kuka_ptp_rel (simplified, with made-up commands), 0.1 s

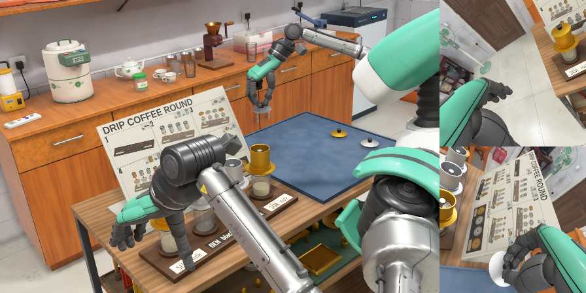R joints 108 56 -77 82 106 -75 -24, 591 -239 221, 2 -1 -100, 61 79 1, 7, tips 15 35 124, 24 58 125, 7 55 125, -10 41 61, -21 40 55. L joints 114 114 -69 124 98 -84 11, 350 446 244, 0 0 -100, -100 1 0, 96, tips 15 12 123, 21 -106 124, 4 -106 125, -13 -107 122, -28 -104 102. Torso joints 201. Base. Camera -84 818 685, 56 -70 -43, -80 -60 -7

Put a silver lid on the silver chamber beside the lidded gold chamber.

R: PTP_REL {A1 -0.38, A2 -0.46, A3 0.59, A4 2.65, A5 0.45, A6 -0.15, A7 0.55}
R: GRIP(0.0)
L: PTP_REL {A1 -0.04, A2 -0.09, A3 -0.01, A4 -0.05, A5 -0.05, A6 0.01, A7 0.04}
